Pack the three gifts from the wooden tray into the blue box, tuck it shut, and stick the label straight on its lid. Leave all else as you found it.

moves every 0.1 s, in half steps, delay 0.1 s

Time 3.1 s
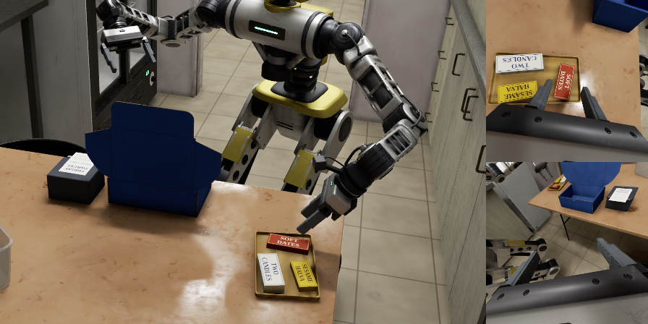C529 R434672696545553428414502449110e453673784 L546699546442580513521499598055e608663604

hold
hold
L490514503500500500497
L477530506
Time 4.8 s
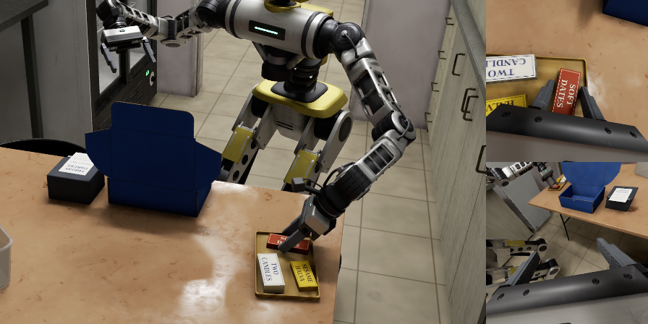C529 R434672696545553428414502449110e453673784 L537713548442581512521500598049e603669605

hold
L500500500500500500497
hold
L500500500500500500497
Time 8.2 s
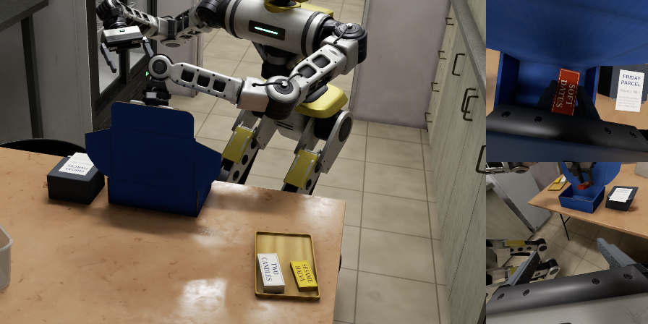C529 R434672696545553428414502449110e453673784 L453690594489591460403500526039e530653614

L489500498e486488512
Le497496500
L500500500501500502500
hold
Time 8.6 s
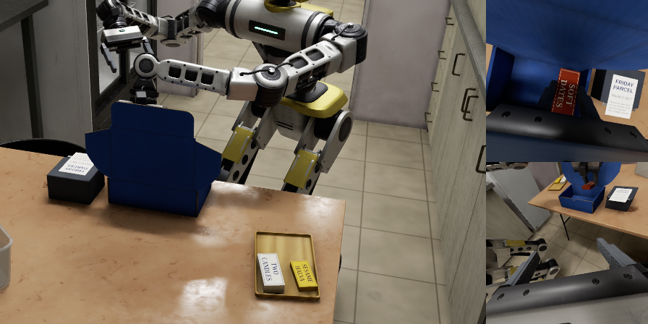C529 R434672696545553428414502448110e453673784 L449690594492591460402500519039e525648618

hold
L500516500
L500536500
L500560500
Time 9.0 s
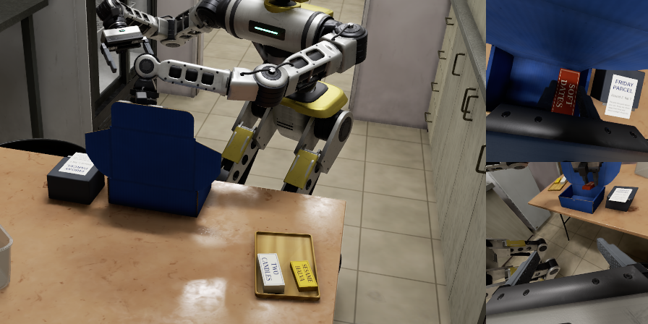C529 R434672696545553428414502449110e453673784 L449691594492591460402500519039e525649618

L500574500
L500574500
L500564500
L500544500
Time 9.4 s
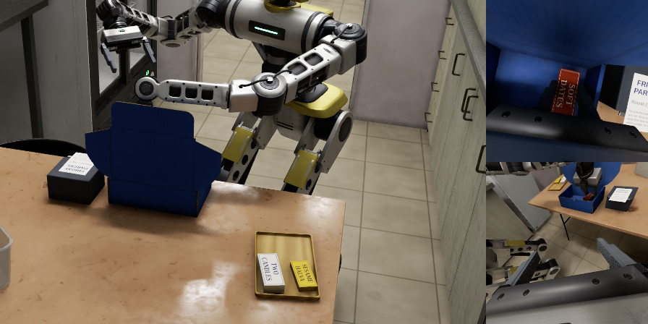C529 R434672696545553428414502449110e453673784 L449706594492591460402500519039e526655620

L498528501
L498512501500498500500
L500512500
hold
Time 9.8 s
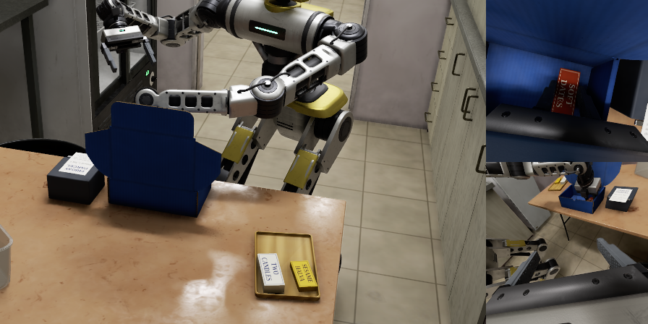C529 R434672696545553428414502449110e453673784 L449712594492591459402500518040e525658622

hold
L500508500502500499508
hold
hold
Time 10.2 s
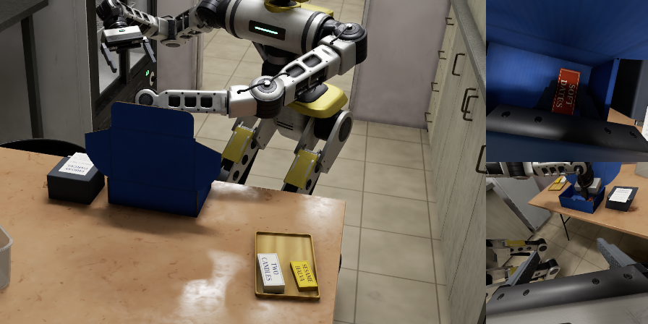C529 R434672696545553428414502449110e453673784 L449712594493591459402500518040e525658622

hold
L501490502
L500476500
L502454499
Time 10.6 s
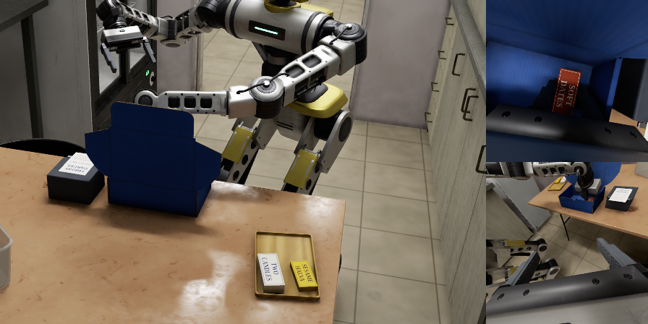C529 R434672696545553428414502449110e453673784 L449712594493591459402500518048e525658622

L500428500
L510416500
L529418496
L557440491
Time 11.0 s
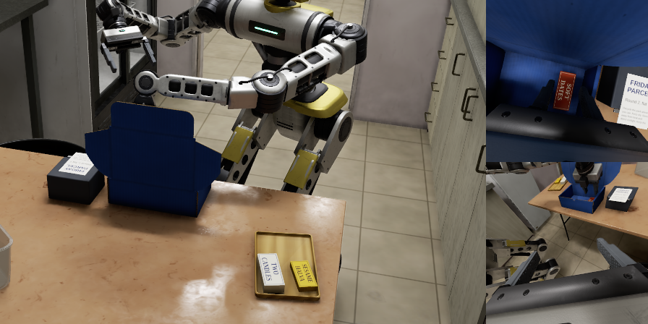C529 R434672696545553428414502449110e453673784 L450698594493591459402500518048e526652618

L583472490498498501500
L601494487e587512436
L606502486499496498500e594506443
L604504485499496498500e595494450
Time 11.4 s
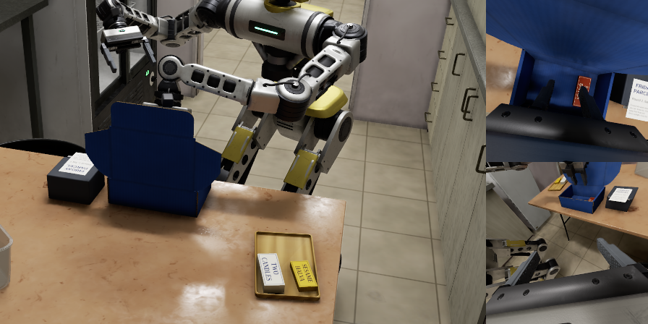C529 R434672696545553428414502448110e453673784 L467690592492591458402499518048e542652605

L605504482499496498500e593492458
L603502476497494500500
L600504468494494499500
L595502455494492499500
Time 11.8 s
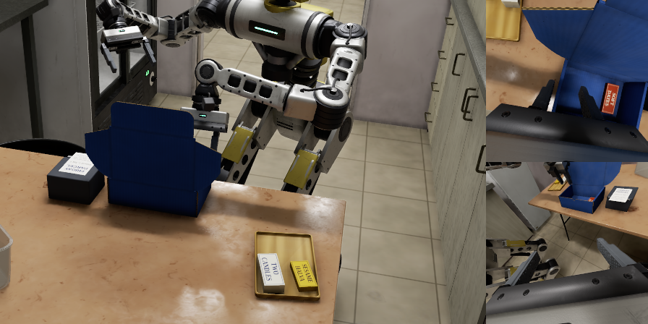C529 R434672696545553428414502449110e453673784 L489690588493590456401500514048e563651596

L589500442494490499500
L578502430492488499500
L567504418490486500500
L556508409490486500500
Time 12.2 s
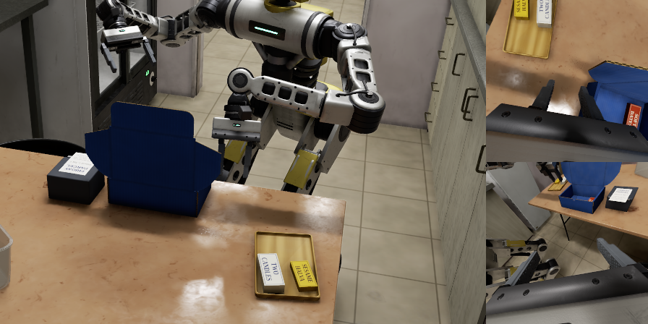C529 R434672696545553428414502449110e453673784 L509690576497587451400500507048e582651594

L548512405490488500500
L541516402488488501500
L537518403488488501500
L532522406490490500500
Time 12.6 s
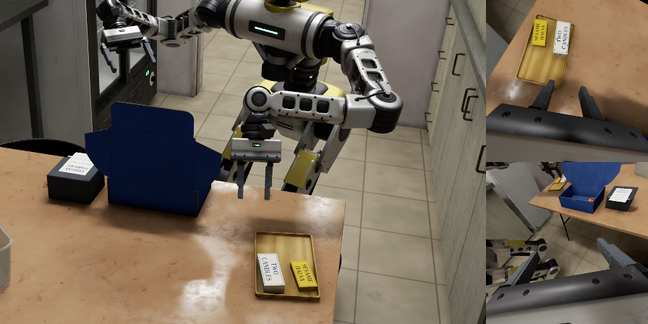C529 R434672696545553428414502449110e453673784 L520693556502583444400500497048e591650595

L525524411493492500500
L518520426493492500500
L512514447
L506508471497498500500
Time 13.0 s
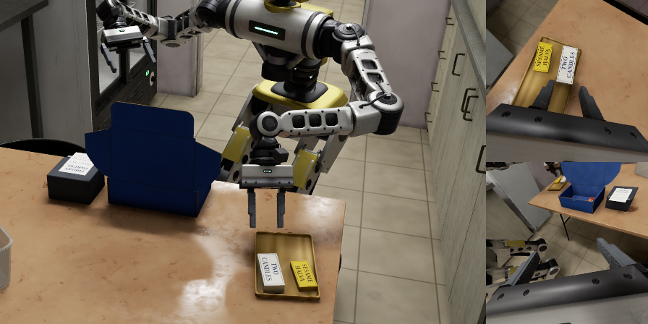C529 R434672696545553428414502449110e453673784 L527697536506580440401500490048e591652595

hold
L499500498
hold
hold
L498508494498500501511
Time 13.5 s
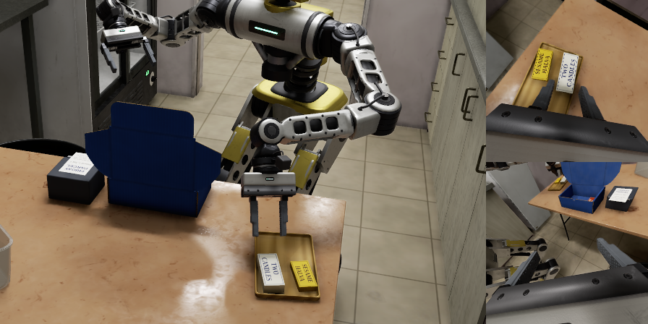C529 R434672696545553428414502449110e453673784 L528698532507579439401500489048e590652595

L500518486
L500532476
L501540467
L503542466
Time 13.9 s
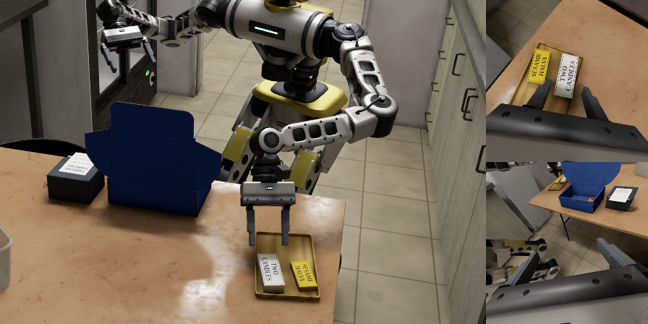C529 R434672696545553428414502449110e453673784 L527703528507579438401500489059e588653595

L502538469
L501530477
L502520486
L503508493
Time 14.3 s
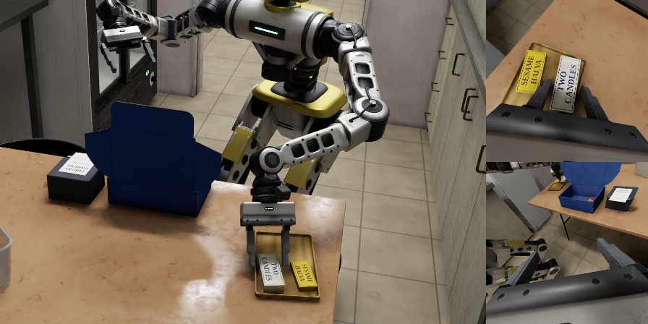C529 R434672696545553428414502449110e453673784 L528711522507579438401500489059e584656596

hold
hold
hold
L500500500500498500497
hold
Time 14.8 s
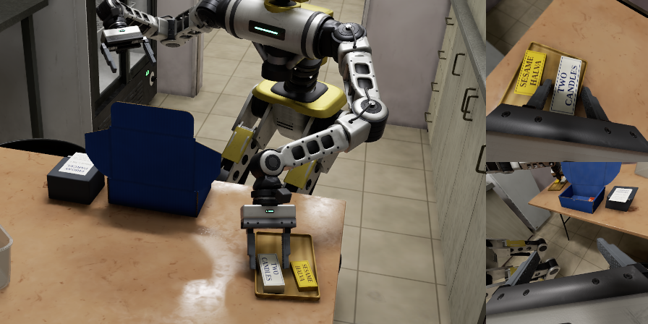C529 R434672696545553428414502449110e453673784 L528712522507578438401500489059e584657596

L500500500500500500497
L500500500500500500497
L500500500500500500497
L500500500500500500497
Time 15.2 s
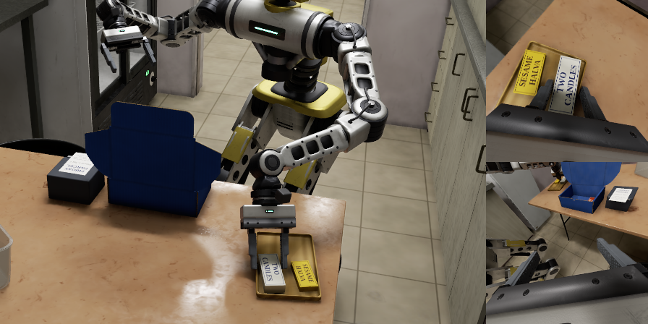C529 R434672696545553428414502449110e453673784 L528712522507578438401500488051e583657596

L500500500500500500497
L500500500500500500497
L500500500500500500497
hold
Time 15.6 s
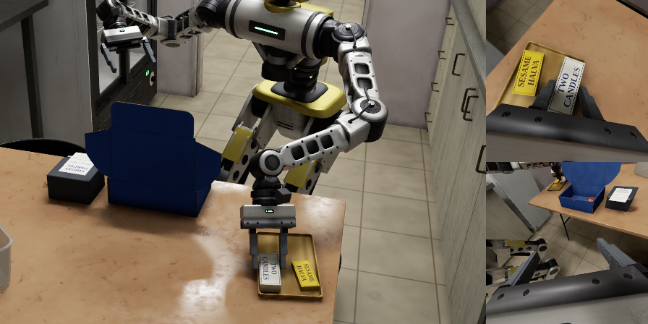C529 R434672696545553428414502449110e453673784 L528711522507578438401500488045e583657596

L500502500500500500497
hold
L500492500500500500497
L500478500e504484495
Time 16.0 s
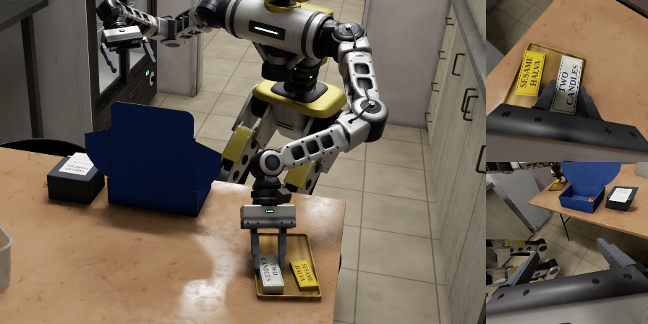C529 R434672696545553428414502449110e453673784 L528712522507578438401500488042e583657596

L498452501
L499430506
L495422523503502500500
L487428551503504500500
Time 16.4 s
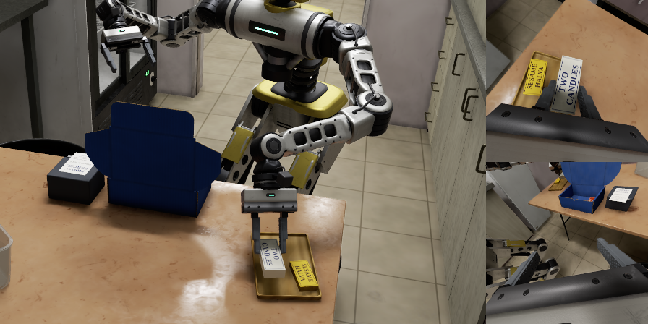C529 R434672696545553428414502449110e453673784 L528700523507579438401500489042e585652595

L480450575502504499500
L476476591502504499500
L473494597503504500500
L473500600504506499500
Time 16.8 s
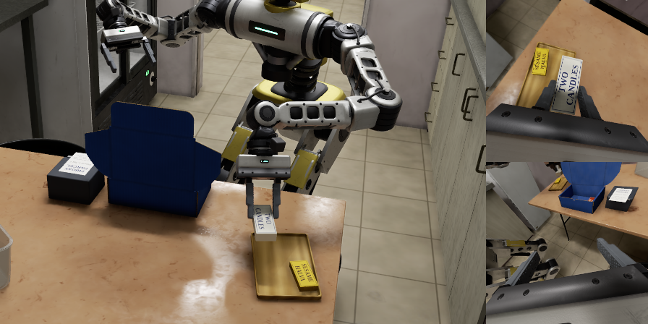C529 R434672696545553428414502448110e453673784 L523691540505580440400500492042e589649594

L474500602504506499500
L474500602503506500500
L471500601503506500500
L471500601504506499500e470506499
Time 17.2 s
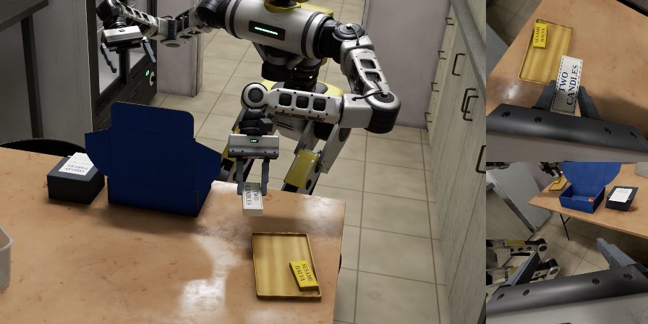C529 R434672696545553428414502448110e453673784 L517690562502581441400500497042e589651594

L469500601504506499500e460492496
L462498598504506499500e447474494
L450498592504506499500e432460494
L436498580506508501500e420460501
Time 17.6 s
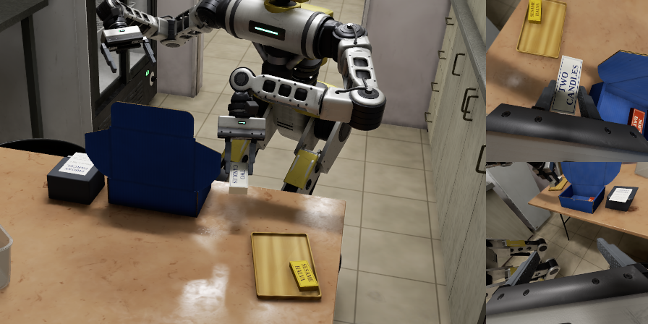C529 R434672696545553428414502449110e453673784 L509690584499582443400500502042e580649594

L421496561507510500500e413462508
L407496542507510500500e413474515
L400496525504510499500e413486523
L398498511504512499500
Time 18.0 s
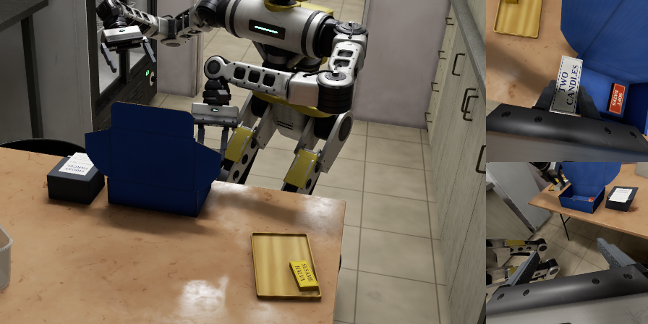C529 R434672696545553428414502448110e453673784 L491689596496585447400500509042e562641595

L399496503506512501500
L406492498506510501500
L422494497504508502500
L443496499503506500500
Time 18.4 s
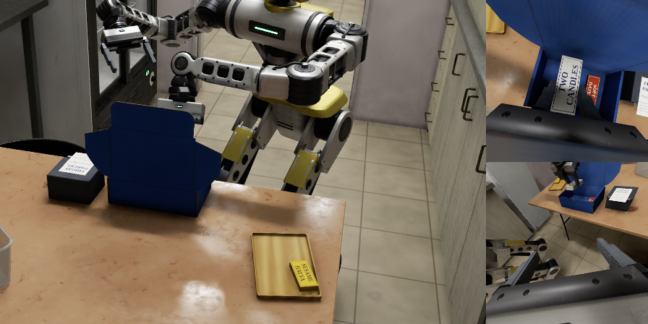C529 R434672696545553428414502449110e453673784 L470688596492587451401500516042e545640602

L467498499
L487500499501502502500
L499500498
hold
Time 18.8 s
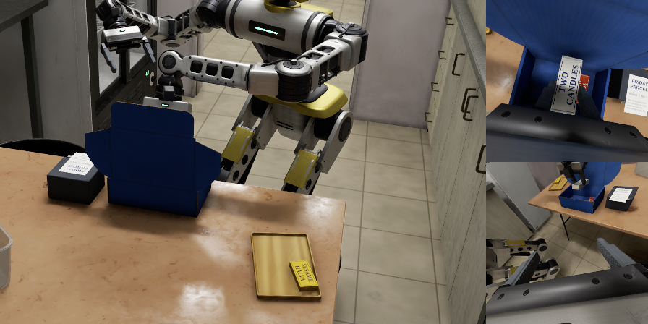C529 R434672696545553428414502449110e453673784 L464688596491587452402500518042e538640605

hold
L500512500
L500526500
L500546500
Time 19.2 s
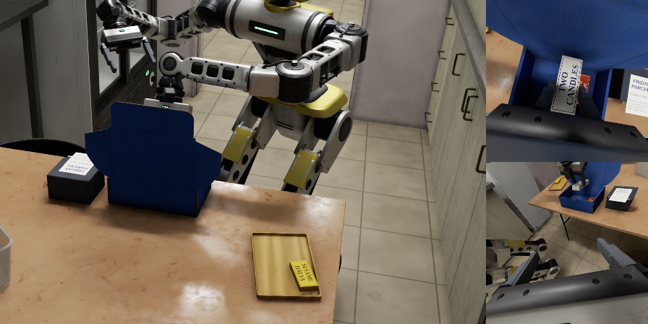C529 R434672696545553428414502449110e453673784 L464690596491588452402500518042e539640605

L501560502498502501500
L504568502
L503566500
L500552500499500498500
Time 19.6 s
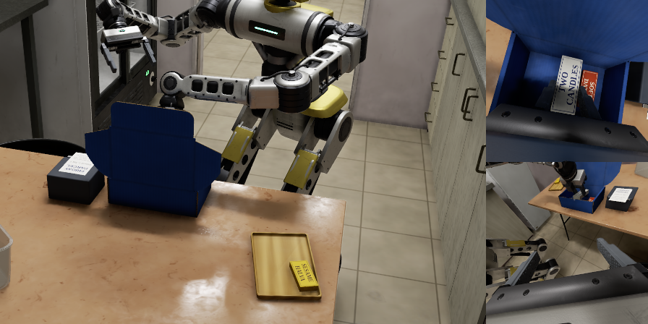C529 R434672696545553428414502449110e453673784 L464703596490587452402499519042e539646606

L500538500
L501526502
L500518500
L501516502
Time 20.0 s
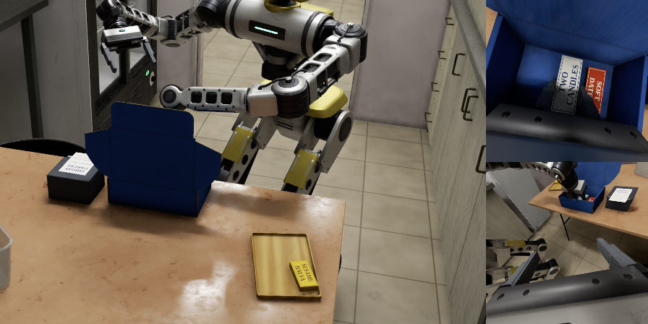C529 R434672696545553428414502449110e453673784 L464710596490587451402500519042e539651607

hold
hold
L503506500503500500508
hold
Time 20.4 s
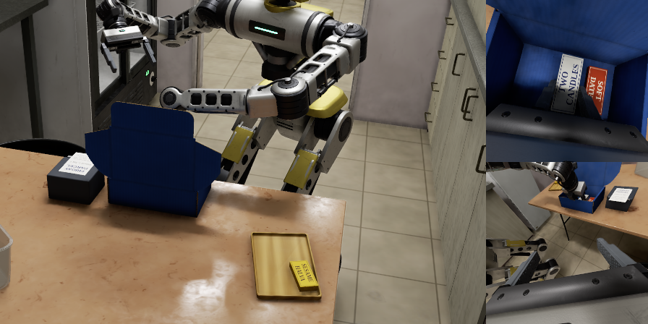C529 R434672696545553428414502449110e453673784 L464711596490586450402500519042e538651607

L500504500
L500500500502500499500
L500496500
L500482500
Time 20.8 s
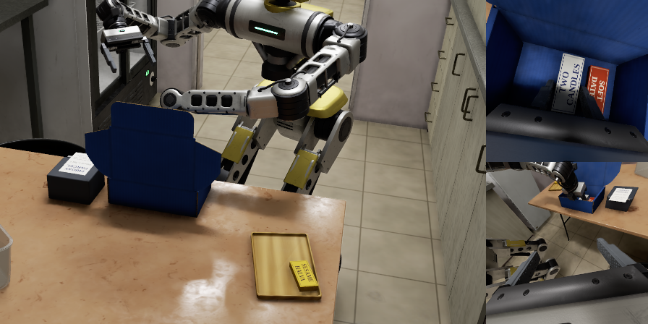C529 R434672696545553428414502449110e453673784 L464712596490587452402500519050e539652607

L500464500
L500438500
L503418498
L522418489500498500500
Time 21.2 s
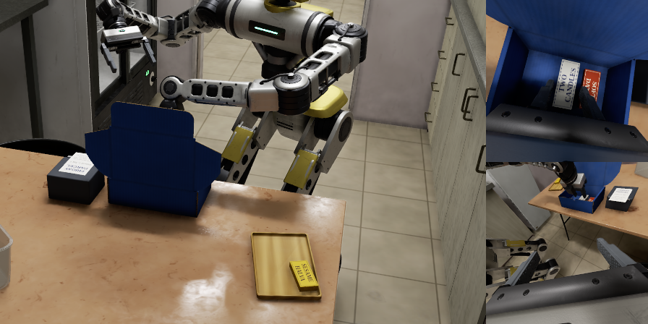C529 R434672696545553428414502449110e453673784 L464702596490587452402500519050e539648606

L544430479
L571462465497496500500
L588492455497494500500
L596506452497494500500
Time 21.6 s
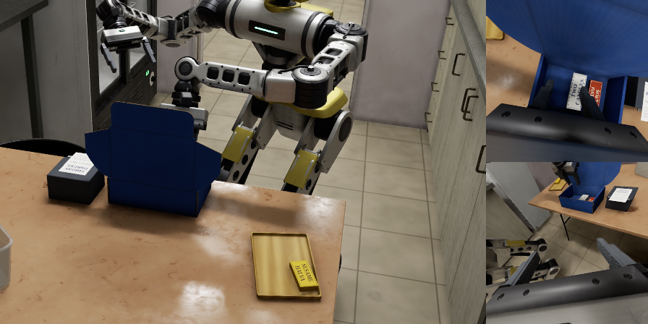C529 R434672696545553428414502448110e453673784 L476690591491586450401500517050e548641600

L596506452497494500500
L597506451497494500500
L596508449499492498500e594492484
L593508444497492500500
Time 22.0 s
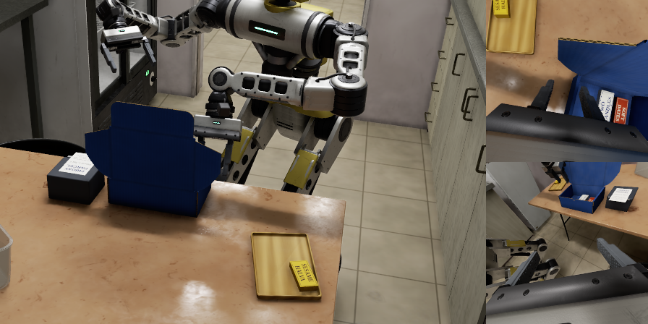C529 R434672696545553428414502448110e453673784 L498691580493585448401500513050e569641593

L586508439497490500500
L585510433496490498500
L578510427494488499500
L575512422493486500500
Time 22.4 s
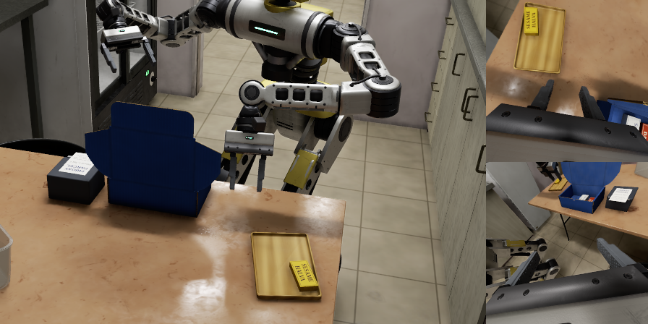C529 R434672696545553428414502449110e453673784 L517693566498584446400501505050e588641593

L570512416493486500500
L566512414494486499500
L562512414493486500500e530498508
L559512417493486500500e518496504
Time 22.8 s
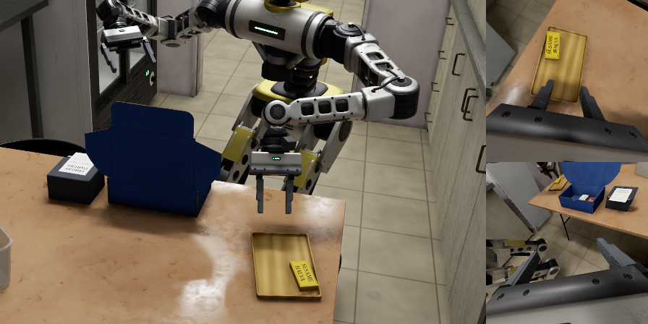C529 R434672696545553428414502449110e453673784 L532696548504581442400501494050e599642595

L554512425493486500500
L540508442496490501500
L527504461498494501500
L513502481498496501500
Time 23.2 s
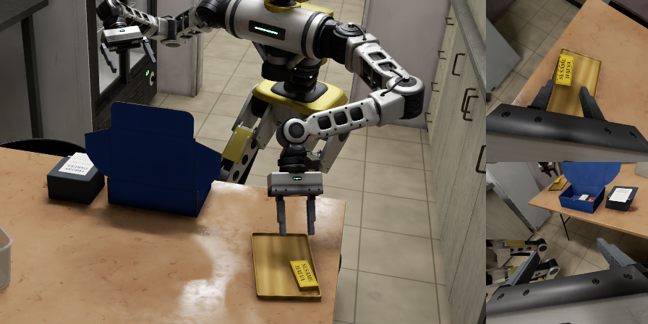C529 R434672696545553428414502449110e453673784 L543698533509579439401500486050e603642596

hold
hold
hold
hold
L500514490503498500500
